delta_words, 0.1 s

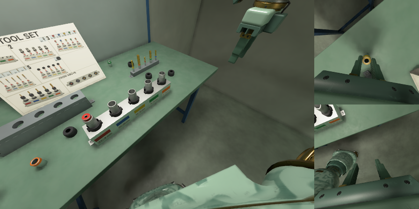R 267 170 344, 0 100 0, 77 0 64, 49. L -670 378 90, -1 100 0, 5 0 100, 25. Base. Camera 421, 0 78 63, 100 0 0

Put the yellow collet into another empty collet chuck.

R right 0 L right 2 up 18 tipaway 0 close 25 B500500500
